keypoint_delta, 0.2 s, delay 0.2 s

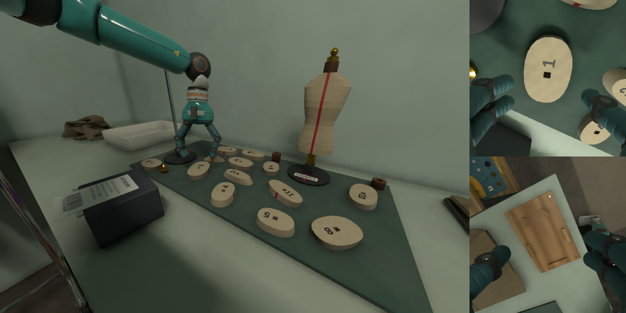R 448 -38 -246, 0 100 0, -83 0 -55, 72, tips 0 -46 146, 12 44 146, -12 44 146. L -109 181 437, -4 98 -19, 100 3 -8, 66, tips 0 42 145, 12 -41 147, -12 -41 146. Base. Head 52 24. Camera 1053, 0 40 92, 100 0 0

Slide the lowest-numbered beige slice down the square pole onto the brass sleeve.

R500500500503500502496500497i500500500m500500500 L502506513500500498493501514t500500500i500500500m500500500 B500500500
